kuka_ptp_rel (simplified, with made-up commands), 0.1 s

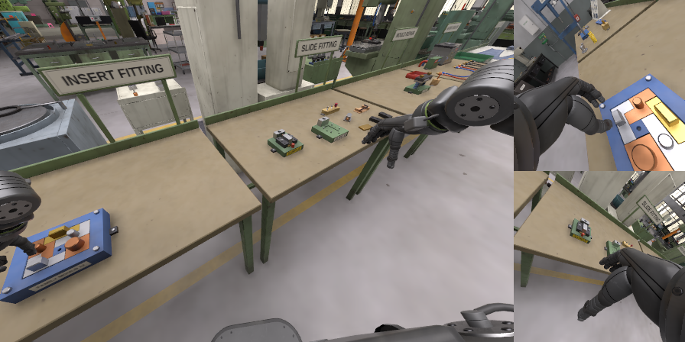R joints 10 108 4 122 91 -62 37, 441 -358 239, 0 0 -100, 100 0 0, 81, tips 13 -10 103, 18 89 104, 3 90 105, -11 90 102, -24 88 86. L joints -17 135 -16 122 90 -73 159, 335 500 107, 7 10 -99, 52 -86 -5, 32, tips 13 -18 104, 20 -63 106, 4 -63 105, -8 -36 48, -18 -35 43. Torso joints 683. Base. Camera 134 -10 507, 71 -9 -70, -12 -99 0

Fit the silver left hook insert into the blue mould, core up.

R: PTP_REL {A1 -0.12, A2 0.01, A3 0.04, A4 -0.05, A5 -0.01, A6 0.06, A7 -0.02}
L: PTP_REL {A1 1.88, A2 1.21, A3 -0.16, A4 -0.15, A5 3.52, A6 -0.84, A7 -3.47}
L: GRIP(43.7)
L: SET_ring({ring_x 0.0, ring_y 1.1, ring_z 3.0})
L: SET_little({little_x -0.2, little_y 0.3, little_z 1.0})
